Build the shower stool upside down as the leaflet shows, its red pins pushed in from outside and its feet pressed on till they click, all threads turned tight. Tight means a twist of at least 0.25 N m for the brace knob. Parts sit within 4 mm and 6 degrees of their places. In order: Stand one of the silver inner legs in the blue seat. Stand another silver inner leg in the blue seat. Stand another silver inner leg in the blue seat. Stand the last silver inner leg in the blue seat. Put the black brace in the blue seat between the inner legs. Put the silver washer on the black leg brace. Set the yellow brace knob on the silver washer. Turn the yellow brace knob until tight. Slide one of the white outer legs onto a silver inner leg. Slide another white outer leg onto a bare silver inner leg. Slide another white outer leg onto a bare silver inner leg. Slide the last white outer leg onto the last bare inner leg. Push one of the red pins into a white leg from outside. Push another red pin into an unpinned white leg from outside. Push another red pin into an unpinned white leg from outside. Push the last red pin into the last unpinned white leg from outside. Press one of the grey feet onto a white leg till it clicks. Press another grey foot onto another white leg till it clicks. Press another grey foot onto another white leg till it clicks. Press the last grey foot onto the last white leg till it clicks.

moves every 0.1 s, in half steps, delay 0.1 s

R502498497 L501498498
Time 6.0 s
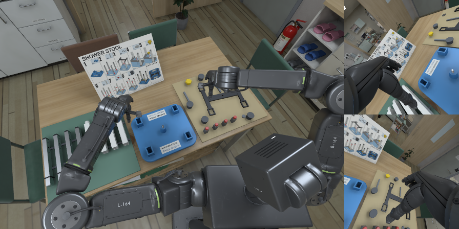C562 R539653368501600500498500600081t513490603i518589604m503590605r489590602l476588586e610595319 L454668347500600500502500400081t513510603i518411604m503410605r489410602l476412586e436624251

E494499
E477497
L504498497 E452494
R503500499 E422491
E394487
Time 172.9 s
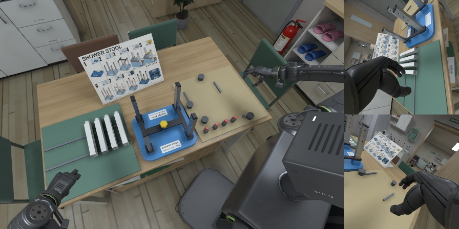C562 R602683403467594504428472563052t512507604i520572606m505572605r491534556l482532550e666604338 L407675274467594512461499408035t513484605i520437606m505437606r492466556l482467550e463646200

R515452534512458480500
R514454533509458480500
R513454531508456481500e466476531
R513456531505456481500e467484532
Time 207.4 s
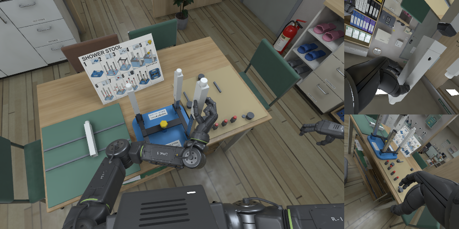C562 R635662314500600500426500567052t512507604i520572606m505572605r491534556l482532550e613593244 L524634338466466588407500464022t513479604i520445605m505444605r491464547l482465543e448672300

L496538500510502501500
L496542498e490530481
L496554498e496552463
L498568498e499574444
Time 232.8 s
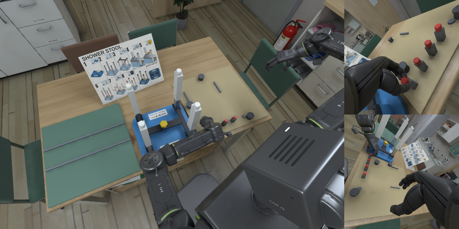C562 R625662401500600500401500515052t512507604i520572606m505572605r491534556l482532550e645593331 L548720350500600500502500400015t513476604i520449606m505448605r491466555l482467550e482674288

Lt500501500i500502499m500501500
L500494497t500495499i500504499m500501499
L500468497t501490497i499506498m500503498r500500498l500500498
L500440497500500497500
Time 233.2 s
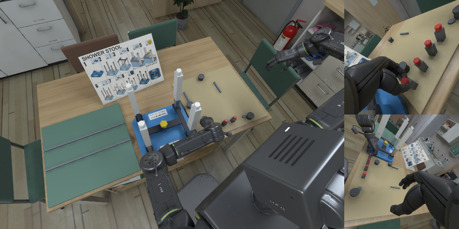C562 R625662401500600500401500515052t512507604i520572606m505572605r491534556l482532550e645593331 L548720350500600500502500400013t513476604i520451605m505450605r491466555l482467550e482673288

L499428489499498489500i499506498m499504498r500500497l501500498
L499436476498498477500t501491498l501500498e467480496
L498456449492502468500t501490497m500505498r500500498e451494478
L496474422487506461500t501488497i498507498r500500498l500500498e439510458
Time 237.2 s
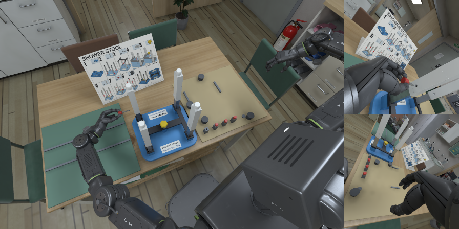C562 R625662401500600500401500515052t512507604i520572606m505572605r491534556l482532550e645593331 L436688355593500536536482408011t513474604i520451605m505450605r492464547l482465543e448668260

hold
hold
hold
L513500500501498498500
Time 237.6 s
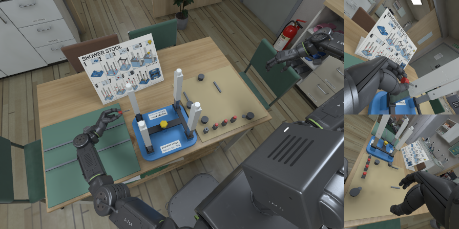C562 R625662401500600500401500515052t512507604i520572606m505572605r491534556l482532550e645593331 L436688355593500536536483408011t513474604i520451605m505450605r492464547l482465543e448668261

L522500505501498496500
L531500507
L531498507
L535498511
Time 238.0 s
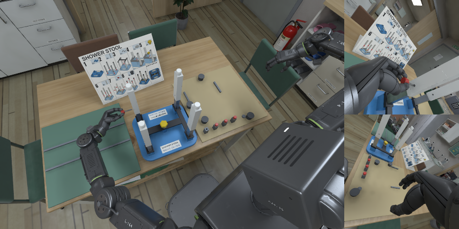C562 R625662401500600500401500515052t512507604i520572606m505572605r491534556l482532550e645593331 L439688356593498537536482408011t513474604i520451605m505450605r492464547l482465543e449670259

L541498513
L543498514
L540498512
L528500507
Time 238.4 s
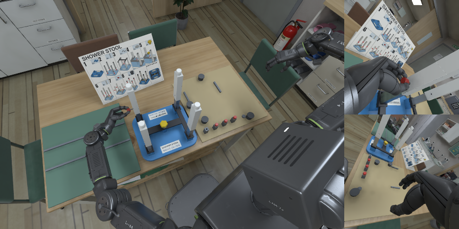C562 R625662401500600500401500515052t512507604i520572606m505572605r491534556l482532550e645593331 L447688359593498537536482408011t513474604i520451605m505450605r492464547l482465543e449673256

L516500503
hold
hold
hold
Lt500491497i499505498m500504498
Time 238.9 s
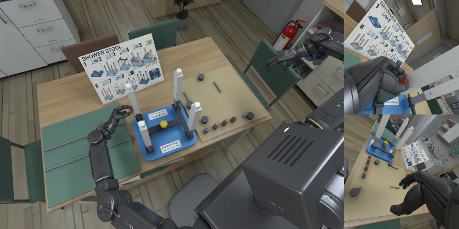C562 R624662401500600500401500515052t512507604i520572606m505572605r491534556l482532550e645593331 L449688360593498537536482409011t513474604i520451605m505450605r492464547l482465543e450674256

L498498499t500497499i500502499m500501499
Lt500501500i500499500m500499500
Lt500501500i500499500m500499500
L498498496t500502500i500498500m500498500
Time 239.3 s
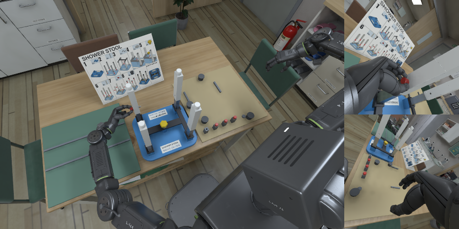C562 R625662401500600500401500515052t512507604i520572606m505572605r491534556l482532550e645593331 L449688360593498537536482408014t513476604i520450606m505449605r492464547l482465543e450674257

L498498496t500502500i500497500m500498500
Lt500505500i500493500m500493500r500501501l500500501
L495498496t500509500i500488500m500489500r500502503l501502502
L479498488t500507500r500501505l500502504
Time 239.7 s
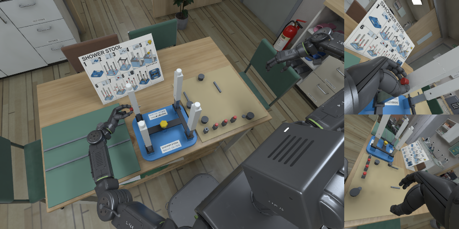C562 R625662401500600500401500515052t512507604i520572606m505572605r491534556l482532550e645593331 L448688360593498537536482408026t513481604i520443606m505442605r492465548l482466544e450674257

L458496476502502501500t500500501i500497500m500498500r500501503l500501503
L445488447502506510500t500498501r500500502l500500502
L448476419505512519500t500498500m500502500r500500502l500500501
L472464392505516525500l500500501
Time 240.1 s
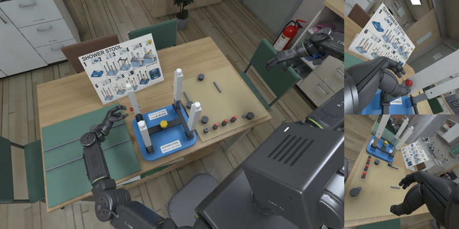C562 R624662401500600500401500515052t512507604i520572606m505572605r491534556l482532550e645593331 L441687353594502535534485407030t513482605i520440606m505440605r492466552l482467547e447671254

L503458376509520528500l500500501
L533460370507522529500r500500502l501500501
L549466370509524530500l501500501
L562476376510526529500l500500501
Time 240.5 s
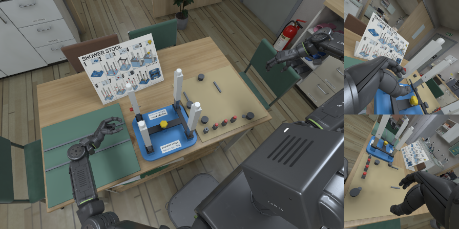C562 R624662401500600500401500515052t512507604i520572606m505572605r491534556l482532550e645593331 L443681332595517524526494404030t513482604i520440605m505440605r492466554l482467548e441670232

L574484380510526529500r500500501l500500502e494476387
L586494387509526528500e499472393
L596500395509526528500e503468402
L605510405509526528500e505468414
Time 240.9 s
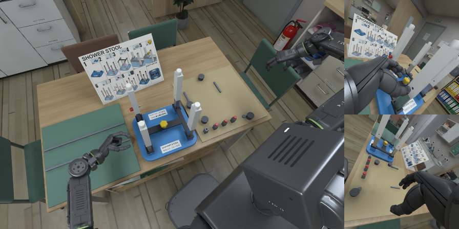C562 R624662401500600500401500515052t512507604i520572606m505572605r491534556l482532550e645593331 L457680312594533512512502401030t513482604i520440605m505440605r492466555l482467550e441665212

L613516414510526529500
L620522425510524529500
L626528437509524530500
L632532452509522530500
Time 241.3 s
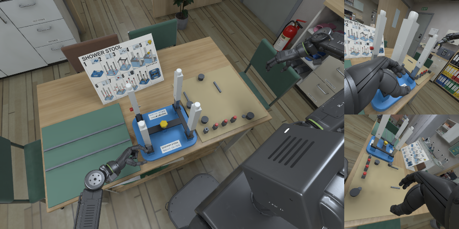C562 R624662401500600500401500515052t512507604i520572606m505572605r491534556l482532550e645593331 L474683300588547503500508400030t513482604i520440605m505440605r492466555l482467550e442661203

L633536466508520532500
L636540482508518532500
L637542496508518532500
L638542514508516532500
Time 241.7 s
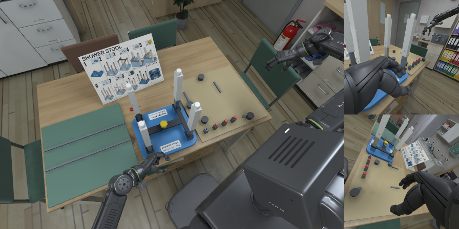C562 R624662401500600500401500515052t512507604i520572606m505572605r491534556l482532550e645593331 L496691294578563496486511402030t513482604i520440605m505440605r492466555l482467550e442661200

L637540528508514532500
L632536543508510535500
L628534555508508535500
L621530570508506535500
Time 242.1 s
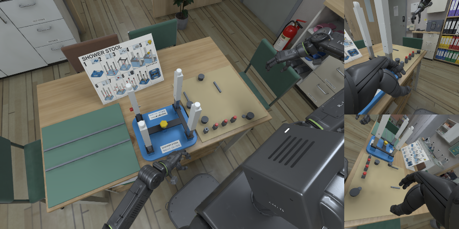C562 R624662401500600500401500515052t512507604i520572606m505572605r491534556l482532550e645593331 L519699299563577492476510404030t513482604i520440605m505440605r492466555l482467550e444673215

L616526579508504535500
L610522590508504538500
L605520596508502538500
L599516604508502538500e595514659
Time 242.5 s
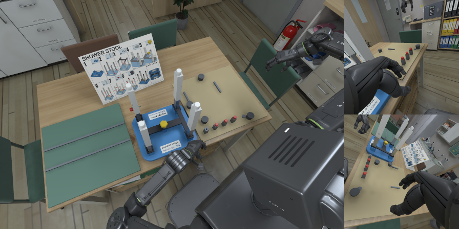C562 R625662401500600500401500515052t512507604i520572606m505572605r491534556l482532550e645593331 L540705316543590494470508405030t513482604i520440605m505440605r492466555l482467550e460690247

L592512608507500536500e582476665
L586510613507500536500e570438668
L578508617508500538500e576424657
L568508620508500538500e581412641
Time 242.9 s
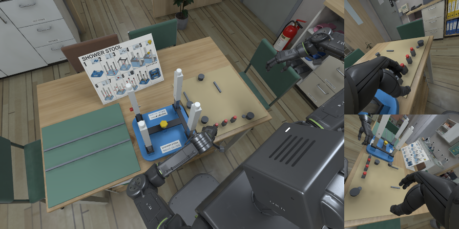C562 R625662401500600500401500515052t512507604i520572606m505572605r491534556l482532550e645593331 L552707333526596495468504405030t513482604i520440605m505440605r492466555l482467550e471686268

L556508615508500538500e592422616
L541514592508500532500e581442581
L527518565505500525500
L515516535
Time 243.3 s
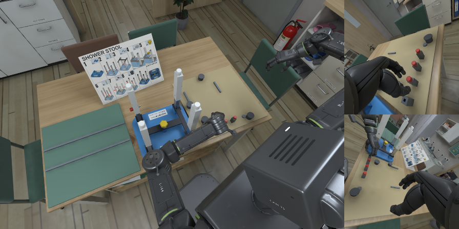C562 R625662401500600500401500515052t512507604i520572606m505572605r491534556l482532550e645593331 L561710353503600499467500405030t513482604i520440605m505440605r492466555l482467550e487672291

L507508516504500508500
L503504505
hold
hold
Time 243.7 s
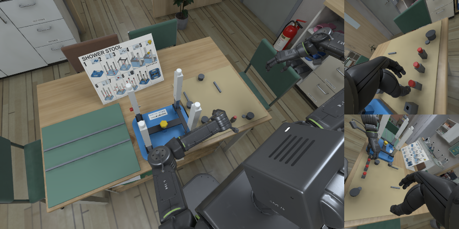C562 R624662401500600500401500515052t512507604i520572606m505572605r491534556l482532550e645593331 L562712356500600500467500405030t513482604i520440605m505440605r492466555l482467550e490671292

hold
hold
L501516496
L501534496
L500544497
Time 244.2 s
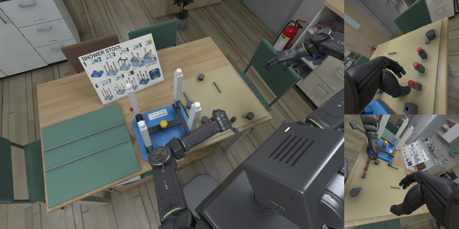C562 R625662401500600500401500515052t512507604i520572606m505572605r491534556l482532550e645593331 L562714355500600500467500405030t513482604i520440605m505440605r492466555l482467550e490672292

L500540497t500498500i500504500m500502500
L500528497t500496500i500506500m500504500
L500516497t500496500i500506500m500504500
Lt500496500i500506500m500504500
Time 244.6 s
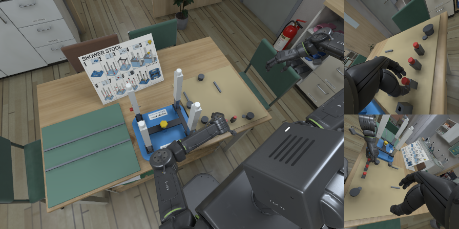C562 R625662401500600500401500515052t512507604i520572606m505572605r491534556l482532550e645593331 L562720355500600500467500405023t513479604i520445606m505443605r492466555l482467550e491675291

Lt500496500i500506500m500504500
Li500506499m500504500
Lt500496500i500506499m500504500
Lt500501500i500501500m500504500
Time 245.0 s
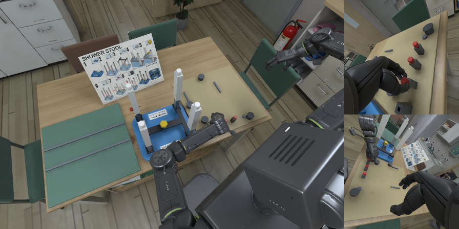C562 R625662401500600500401500515052t512507604i520572606m505572605r491534556l482532550e645593331 L562720356500600500467500405014t513476604i521451605m505448605r492466555l482467550e491675291

Lm500504500
Lm500505500
L500494497t500495499i499503499m500501499
L500468497t501490498i499506498m500503498r500500499l500500498
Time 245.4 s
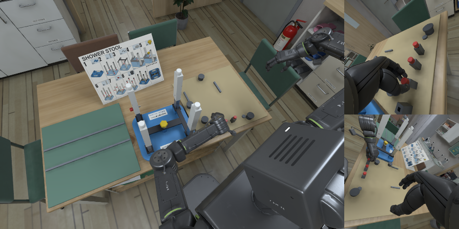C562 R625662401500600500401500515052t512507604i520572606m505572605r491534556l482532550e645593331 L562720356500600500467500405014t513477604i520451606m505451606r492466555l482467550e491675291

L498438493500500497500t501485496i498508497m500505497r500500497
L493424477495498491500t501488497i499506498m500505498l501500498e471468510
L485430455487496484500t501491497m500504498l501500498e451464504
L473460429479492475500t501489497r500500498e434490480
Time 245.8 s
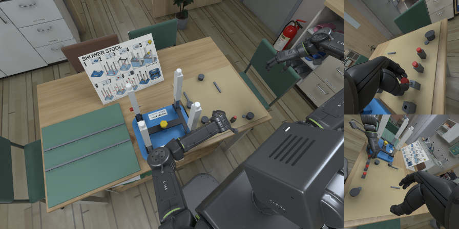C562 R625662401500600500401500515052t512507604i520572606m505572605r491534556l482532550e645593331 L562711354503600499468500405012t512475604i520452605m505450605r492466553l482467548e489672292

L461490409474490469500t501491497r500500498l500500498e429528450
L451512398471488463500t501490497i498506498r500500498l500500498
L445520396472486462500t501488497i498507498m499505498r500500498
L438522398472484462500r500500498l500500498
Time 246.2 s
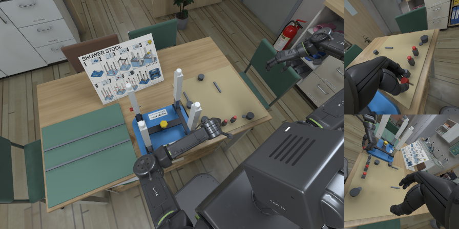C562 R624662401500600500401500515052t512507604i520572606m505572605r491534556l482532550e645593331 L554709336525596484474491404011t512475604i520451605m505450605r492466550l482467545e474677281

L433520399472484462500r499500498
L425516403471482463500r499499498l500499499
L418512405472482462500i498508497l500499499
L411506410473480463500
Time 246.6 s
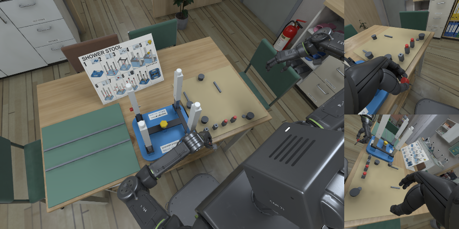C562 R625662401500600500401500515052t512507604i520572606m505572605r491534556l482532550e645593331 L543711320547584473481481404011t512474604i520452606m505450605r491465548l482466544e460683260

L404502412475478461500e426486363
L399496418476476463500
L391492425478474464500
L385486432479474462500
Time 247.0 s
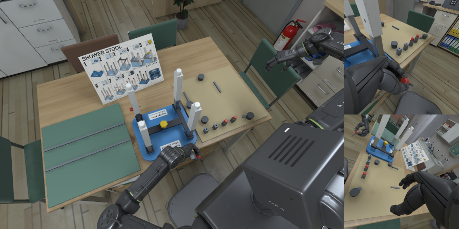C562 R624662401500600500401500515052t512507604i520572606m505572605r491534556l482532550e645593331 L527711306568568471489471405011t512475604i520452606m505451605r491465548l482466543e448680236

L377480439481472464500
L371474449483470463500
L366470458485468465500
L365466470488466467500
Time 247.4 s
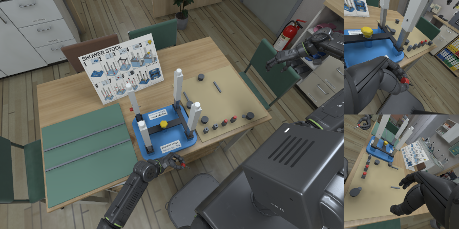C562 R624662401500600500401500515052t512507604i520572606m505572605r491534556l482532550e645593331 L506706297585549478498463407011t512475604i520452606m505451605r491465548l482466543e442669214

L363464479488464467500
L361462490491462467500
L362462501494462467500
L365462514497462469500
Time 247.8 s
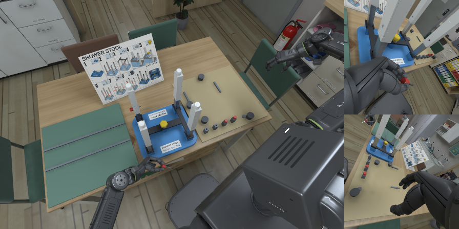C562 R624662401500600500401500515052t512507604i520572606m505572605r491534556l482532550e645593331 L483699295595531495510456411011t512475604i520452606m505451605r491465548l482466543e441661203

L369462522498460470500
L375464533498460470500
L386466542500460472500
L404472551501462473500e497512523
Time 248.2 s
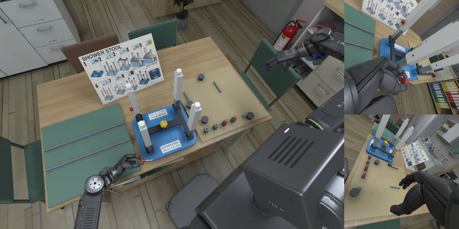C562 R624662401500600500401500515052t512507604i520572606m505572605r491534556l482532550e645593331 L461692301598513517522453415011t512475604i520452606m505451605r491465548l482466543e441660202

L425478555502464476500e496514527
L457486550502472481500
L484492539503480487500
L501496524501488493500
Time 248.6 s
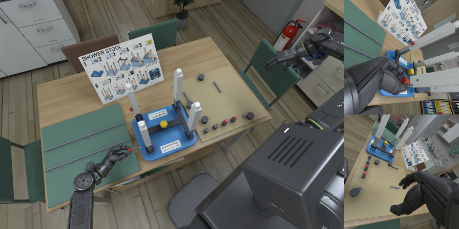C562 R624662401500600500401500515052t512507604i520572606m505572605r491534556l482532550e645593331 L452689310594502533530451418011t512475604i520452606m505451605r491465548l482466543e441662206

L506498512t501489497i499507497m500503499r500499499l500499499
L505500504t501491498i499506498m501502500
L502500501500498500500r500499499
Lm500503499
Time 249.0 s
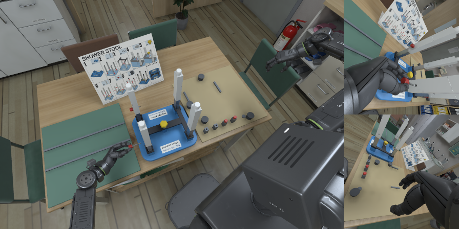C562 R624662401500600500401500515052t512507604i520572606m505572605r491534556l482532550e645593331 L453688313593500536531450419012t512475604i520452606m505450605r491464547l482465543e441663207

hold
hold
L512500502501500498500
L521502506503502497500
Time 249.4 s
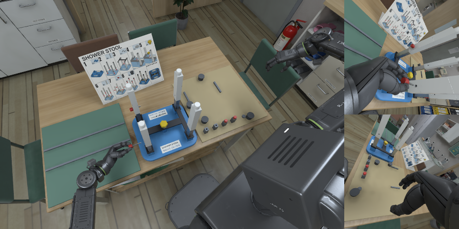C562 R624662401500600500401500515052t512507604i520572606m505572605r491534556l482532550e645593331 L452688313593500537532450420012t512475604i520451606m505450605r491464547l482465543e441663207

L528502510
L530500511503502497500
L536498513
L541498513
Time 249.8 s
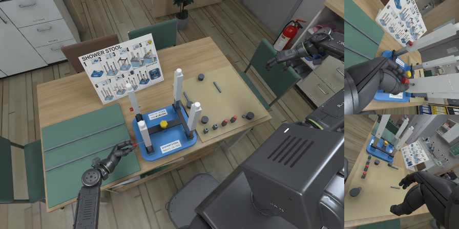C562 R624662401500600500401500515052t512507604i520572606m505572605r491534556l482532550e645593331 L458689315593498536530450418012t512475604i520451606m505450605r491464547l482465543e441665208

L543498514500500500500
L538500513
L526498509
L515500504
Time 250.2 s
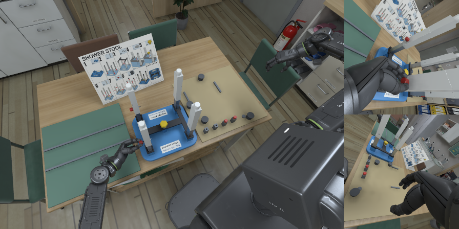C562 R624662401500600500401500515052t512507604i520572606m505572605r491534556l482532550e645593331 L464689318593498536530450418012t512475604i520451606m505450605r491464547l482465543e442666210

hold
L504500498
Lt502490497
Lt502491498
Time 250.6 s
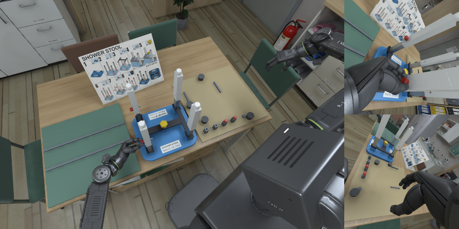C562 R624662401500600500401500515052t512507604i520572606m505572605r491534556l482532550e645593331 L465689318593498536530450419011t512474604i520451606m505450605r491464547l482465543e442666210

Lt502490497
R500502497t500503500i500498500m500497500 Lt501492498i499505498
R488512490t500509500i500492500m500492500 L501498498t500497499i500502499m500501499
R471528479502496501500t500504500i500495500m500495500 L500498497t500501500i500499500m500499500
R448552466504494501500t500507500i499497500r500500499 L498500499t500501500i500499500m500498500
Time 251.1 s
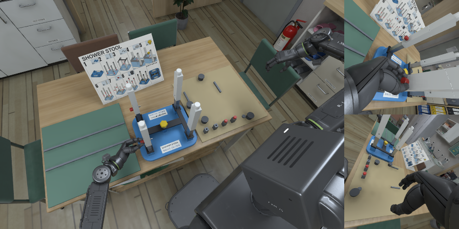C562 R623664400500600500401500515043t512512604i520567606m505567605r491534556l482532550e645593331 L465689318593498536530450419012t512475604i520451606m505450605r491464547l482465543e442666210

R431574452504492501500t500501500i500498500m500498500r501500500 Lt500502500i500498500m500498500
R420590443504494501500t500504500i500495500m500495500r501500500 Lt500502500i500498500m500497500
R418594439504494501500t500503500i500495500r500500501 Lt500506500i499493500m500494500r500501501l500500501
R419594434t500506499m500497499r499500500 L497498497t501510500i499487500m500489500
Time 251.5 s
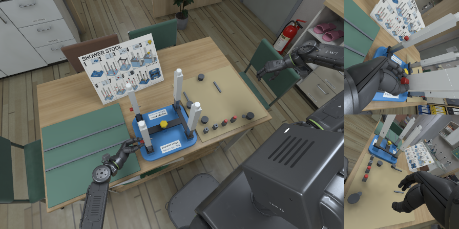C562 R611677393500600502401500511035t513515604i520563606m505563605r492534555l482532550e646594331 L465689318593498536530450419018t512477604i520448606m505447605r491464547l482465543e442666210

R420592430503496500500t501514497i499493498m500494498r499500498l500501498 L495498496t501507500r500501505l500501503
R418588426t500501500i500498500m500499500r500500499l500501500 L479498488r500501504l501502505
R418584420501500498500t500497501i500501500m500501501r500500501 L456498478499500502500
R416576416500502500500r500500501 L433486459498502512500r500500504l500500503
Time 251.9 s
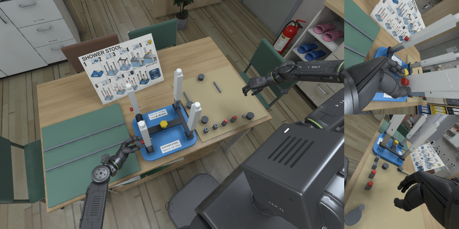C562 R597693381500600504400500509023t513523603i520558605m505559604r492534554l482533549e646598335 L463689317593498535530450419036t513485604i519436606m505437605r492466551l482467547e442666209

R416570413497506500500 L420472440497504523500r500500504l500500501e488446464
R419562419496508502500 L417452430494506533500l500500501
R427556428496508502500 L420440430492506542500l500500501
R445546447495508503500 L424434435490506544500i500501500
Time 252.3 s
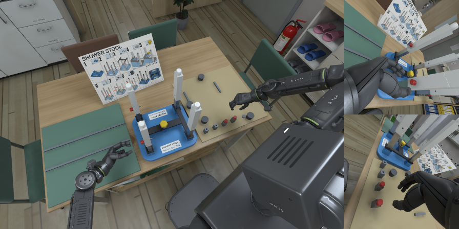C562 R583705367501600502401501513030t513519604i520561605m505561605r491534555l482533550e643603342 L449684308593512534535453419037t513485604i519436606m505436605r492466555l482467549e440655202

R464536468 L428438439492508545500
R481522485 L442452448494508536500l501500501
R493512492 L457466455496508530500
R498506496 L472478467496506520500
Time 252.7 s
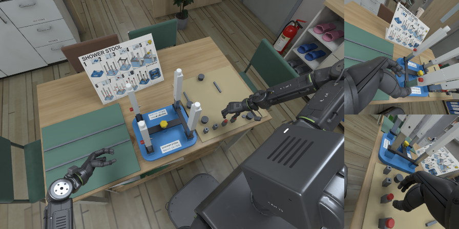C562 R577711362500600500401500516030t513519604i520561605m505561605r491534555l482533550e641607346 L438676299589534529542458420036t513485604i519437606m505436605r492466555l482467549e439648198

L484486479497506513500
L493492489499504507500
hold
L500498497
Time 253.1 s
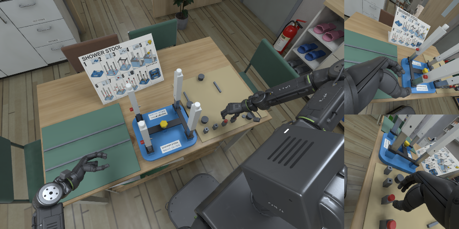C562 R576712362500600500401500516030t513519604i520561605m505561605r491534555l482533550e641608347 L434673294586543526544461419036t513485604i519437606m505436605r492466555l482467550e440645196

hold
hold
R501516498
R501534498
R501546498498500499500
